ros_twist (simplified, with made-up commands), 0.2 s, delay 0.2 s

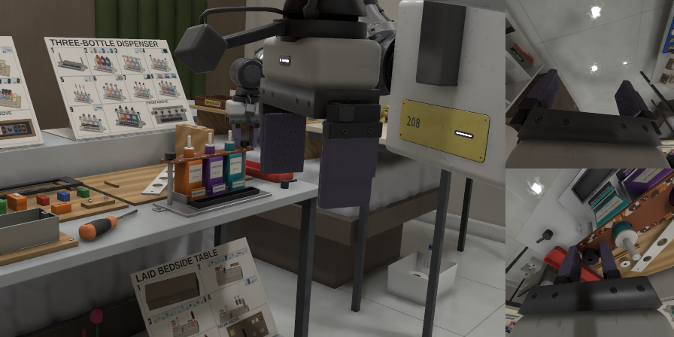R 182 -610 128, 0 0 -100, 100 -9 0, 32. L 506 347 294, 0 0 -100, 0 -100 0, 94. Base. Camera 719 740 400, -37 -90 -23, -93 38 4

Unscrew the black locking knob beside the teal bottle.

right_twist: {linear: {x: 0.000, y: 0.000, z: 0.000}, angular: {x: 0.00, y: 0.00, z: -2.08}}
right_gripper: {position: 0.032}
left_twist: {linear: {x: 0.000, y: 0.000, z: 0.000}, angular: {x: 0.00, y: 0.00, z: 0.00}}
left_gripper: {position: 0.094}
cmd_vel: {linear: {x: 0.000, y: 0.000}, angular: {z: 0.00}}
